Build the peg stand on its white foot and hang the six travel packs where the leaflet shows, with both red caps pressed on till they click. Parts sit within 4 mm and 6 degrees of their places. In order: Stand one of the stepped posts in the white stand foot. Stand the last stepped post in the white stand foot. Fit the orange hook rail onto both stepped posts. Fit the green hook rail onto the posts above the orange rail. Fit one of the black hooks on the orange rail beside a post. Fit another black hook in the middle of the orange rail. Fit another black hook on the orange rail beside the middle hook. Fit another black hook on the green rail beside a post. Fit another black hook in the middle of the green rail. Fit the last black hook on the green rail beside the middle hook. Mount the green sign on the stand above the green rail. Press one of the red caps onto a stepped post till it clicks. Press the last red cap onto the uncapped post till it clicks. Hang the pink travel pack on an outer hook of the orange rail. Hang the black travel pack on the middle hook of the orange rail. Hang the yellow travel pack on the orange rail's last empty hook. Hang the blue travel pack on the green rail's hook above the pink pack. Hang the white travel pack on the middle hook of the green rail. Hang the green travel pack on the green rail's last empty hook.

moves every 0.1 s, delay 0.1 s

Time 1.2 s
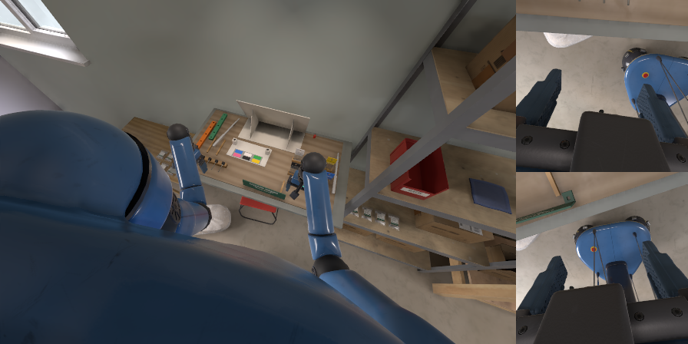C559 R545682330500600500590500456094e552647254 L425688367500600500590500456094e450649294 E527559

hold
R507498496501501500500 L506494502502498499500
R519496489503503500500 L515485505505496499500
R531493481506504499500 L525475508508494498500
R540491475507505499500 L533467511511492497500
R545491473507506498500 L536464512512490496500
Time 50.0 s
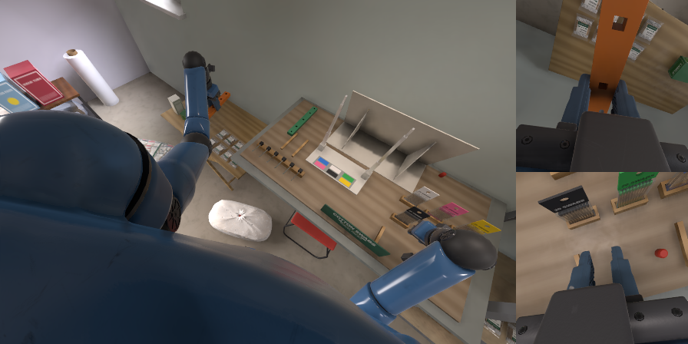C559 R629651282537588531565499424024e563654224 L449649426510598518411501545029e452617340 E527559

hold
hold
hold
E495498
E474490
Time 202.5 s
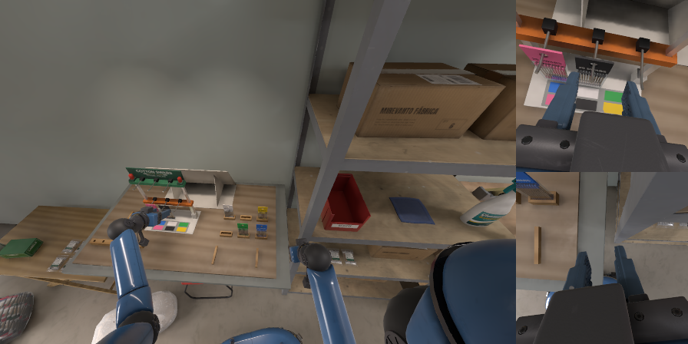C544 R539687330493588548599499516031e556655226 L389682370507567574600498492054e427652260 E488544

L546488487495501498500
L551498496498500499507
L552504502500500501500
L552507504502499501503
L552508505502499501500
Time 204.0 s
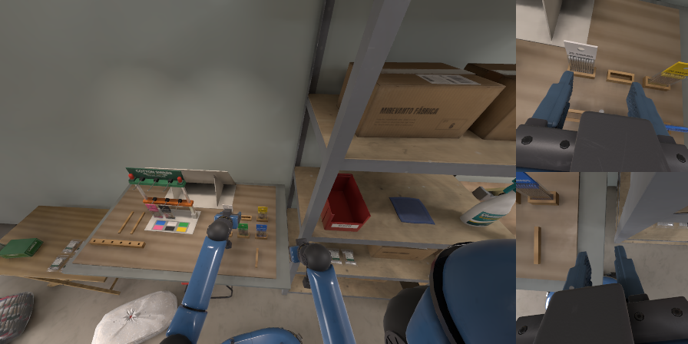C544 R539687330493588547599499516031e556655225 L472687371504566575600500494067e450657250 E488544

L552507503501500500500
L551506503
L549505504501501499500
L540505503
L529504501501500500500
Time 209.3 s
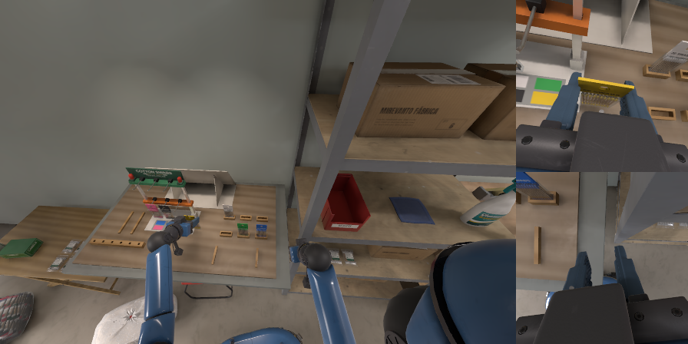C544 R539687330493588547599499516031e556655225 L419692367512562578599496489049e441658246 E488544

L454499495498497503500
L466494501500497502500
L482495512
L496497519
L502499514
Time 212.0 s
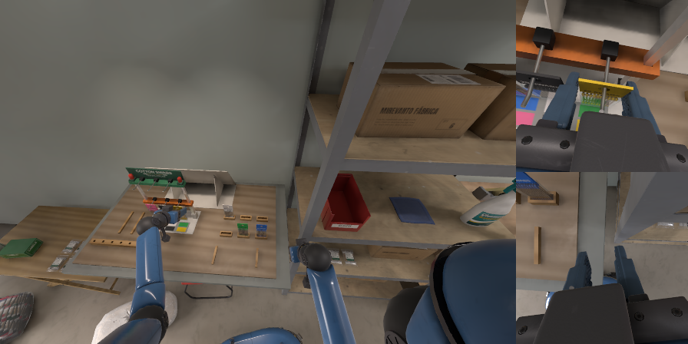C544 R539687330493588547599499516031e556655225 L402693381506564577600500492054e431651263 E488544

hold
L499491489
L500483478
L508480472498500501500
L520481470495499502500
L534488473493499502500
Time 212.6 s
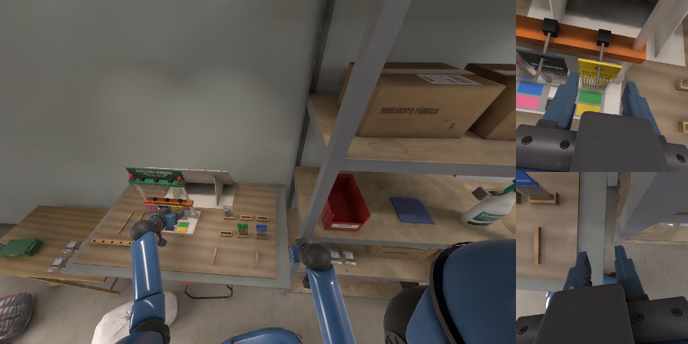C544 R539687330493588547599499516031e556655225 L404686372505566575600501493054e434654256 E488544

L545496479493500501505
L552500486495501500500
L554502490497501499508
L553503491498502498500
L553503490499502498508
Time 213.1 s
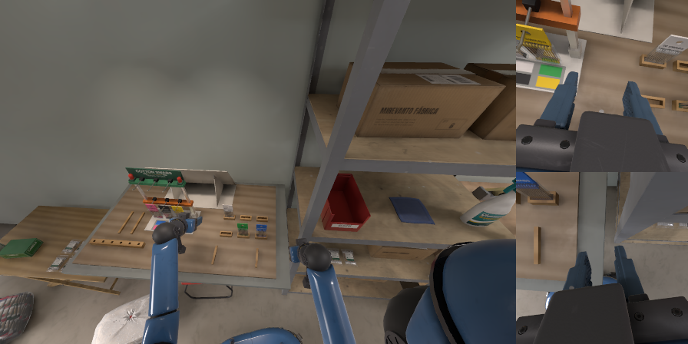C544 R539687330493588547599499516031e556655225 L430685362504573569600501493062e442658246 E488544

L553502490499502499500
L553502491498502499500
L553503491
L553502491499501499503
L553502491499501499500
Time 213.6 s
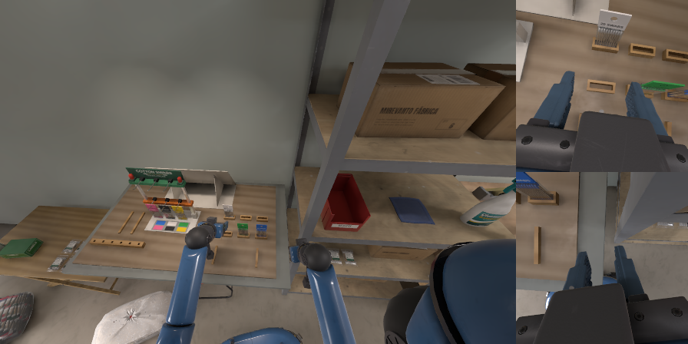C544 R539687330493588547599499516031e556655225 L459687357507574567600499490068e447659240 E488544

L552503491498500500500
L551503491
L552503491499499500500
L551504490499499500500
L549503491499499501500
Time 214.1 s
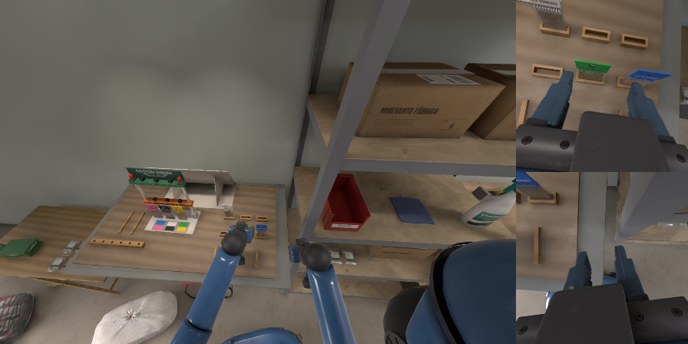C544 R539687330493588547599499516031e556655225 L488688353506576565600499492068e451658242 E488544

L540502493499499501500
L529501495499499500500
L515501497
hold
hold
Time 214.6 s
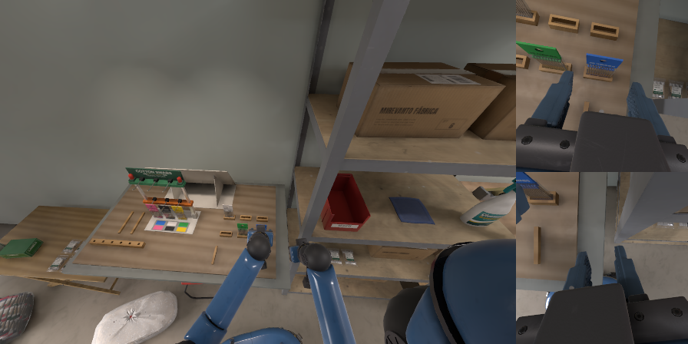C544 R539687330493588547599499516031e556655225 L504689350504577564600500494068e457657246 E488544

hold
L501511509
L502521518
L501524521
L501523520
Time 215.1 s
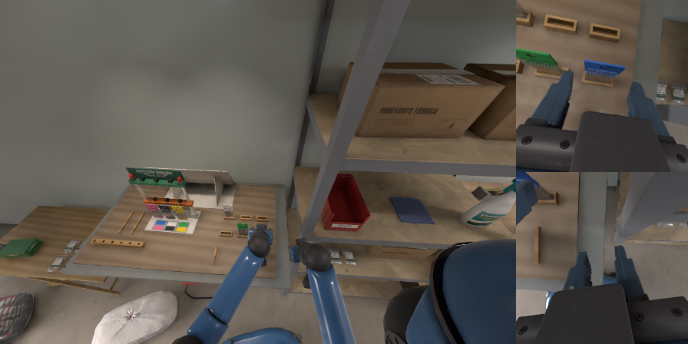C544 R539687330493588548599499516031e556655226 L504695355504577564600500494068e459656249 E488544

L501519516
L500513511
L500506505
hold
hold
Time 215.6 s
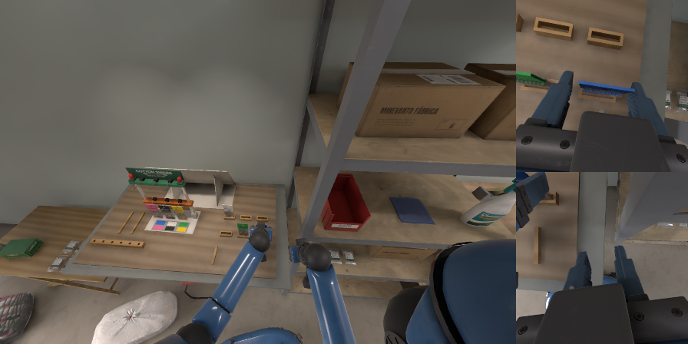C544 R539687330493588547599499516031e556655225 L504703361504577564600500493068e461654255 E488544

L500500499500500500460
L500500500500500500460
L500500500500500500460
hold
L500500500500500500460
L500500500500500500460
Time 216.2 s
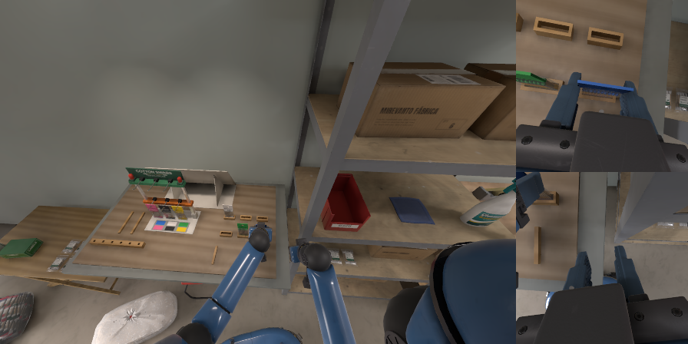C544 R539687330493588547599499516031e556655225 L504703361504577564600500493050e461654255 E488544

L500500500500500500490
L500500500500500500490
L500500500500500500490
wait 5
L500486500
L500473499
L497466496499501499500
L492466491499503497500
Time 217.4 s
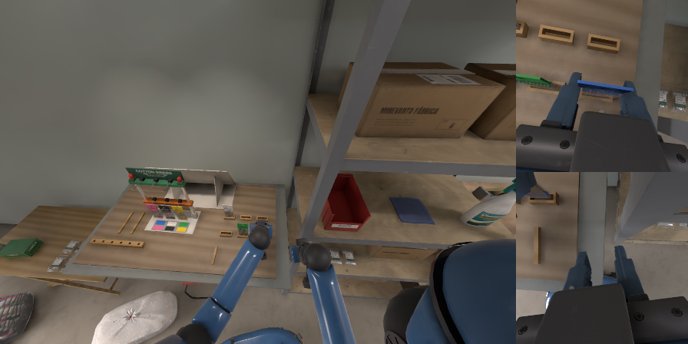C544 R539687330493588547599499516031e556655225 L504695361505577564600500493049e461655254 E488544

L483466483499506494500
L473467477499508493500
L462473481497506495500
L453480490495502497500
L448486499494499499500
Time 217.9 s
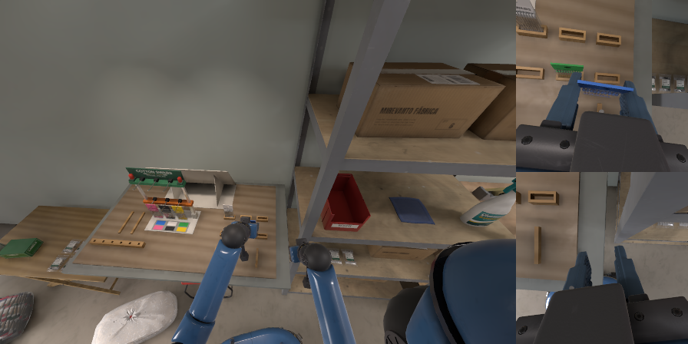C544 R539687330493588548599499516031e556655226 L490678352518578560598490483049e453658246 E488544

L446490504494497501500
L445491506493497503500
L444491506493497503500
L443490506493496502500
L444490505494496502500
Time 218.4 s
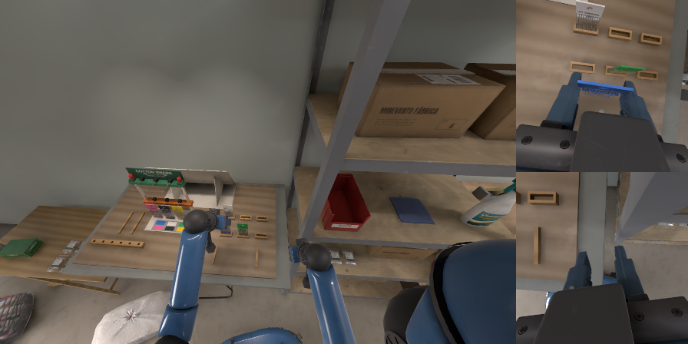C544 R539687330493588547599499516031e556655225 L460673353515585551599490489049e448657250 E488544

L444491505493496502500
L444491505493496503500
L445490505493496503500
L445490506494497502500
L445490506496497502500
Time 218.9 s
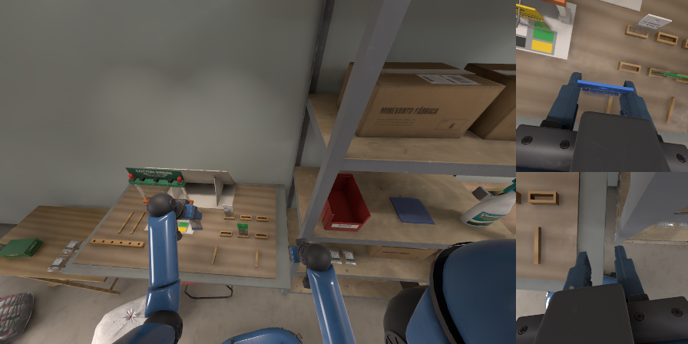C544 R539687330493588547599499516031e556655225 L430667356508591540600492497049e440653262 E488544

L445490505498498502500
L445490506501499502500
L446489507503499502500
L446489508507500502500
L446489508510502502500
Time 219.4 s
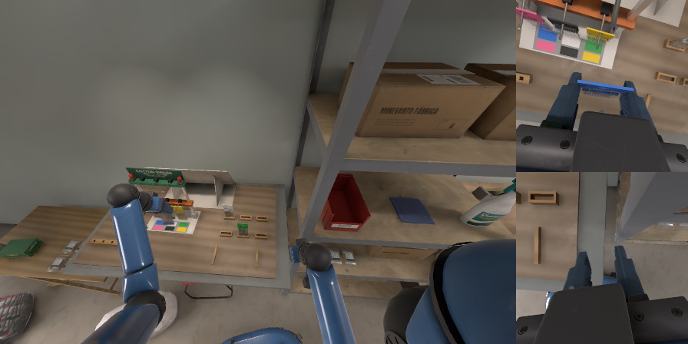C544 R539687330493588547599499516031e556655225 L400662359505591541600495499049e428647271 E488544

L446488508513502502500
L447488510514502502500
L453489512513503502500
L462491515511502501500
L478494520507501501500
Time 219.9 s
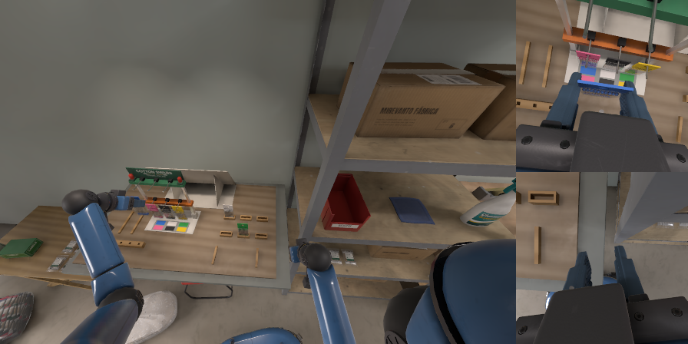C544 R539687330493588548599499516031e556655225 L372656364505580560600499493049e415643271 E488544

L492497522
L500498515501500500500
L502499505
hold
hold
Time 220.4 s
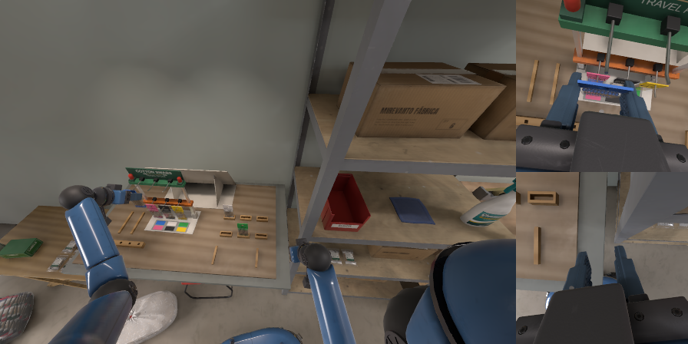C544 R539687330493588547599499516031e556655225 L368655371505577564600500492049e410639275 E488544

L500499505
L501500511
L502501514
L502503513
L502503513
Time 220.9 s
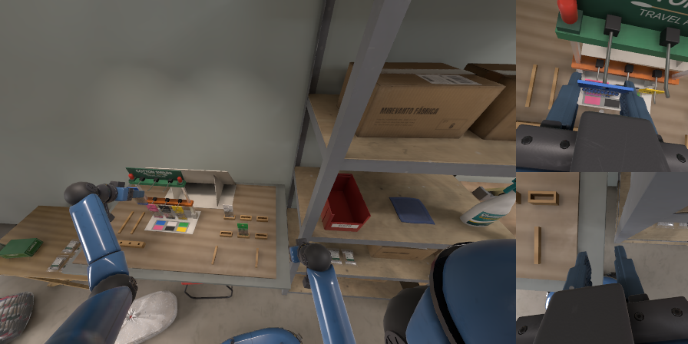C544 R539687330493588547599499516031e556655225 L368655376506577564600499492049e410637277 E488544

L502502513
L501502511
L501502509
L500502505
hold
